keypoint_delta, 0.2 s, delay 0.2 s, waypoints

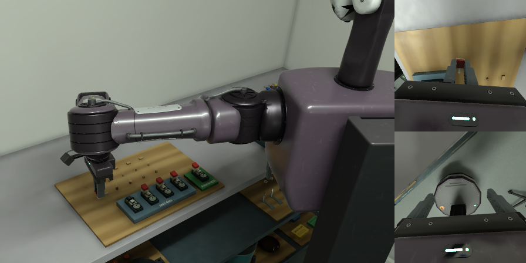R 366 846 1119, 0 100 0, 99 0 15, 110. L -216 830 960, 0 100 0, -50 0 87, 15. Base. Camera 888, 4 53 85, 100 -8 0

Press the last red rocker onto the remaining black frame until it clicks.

R500500500500500500500500500 L540480500522500498478500502 B500500500
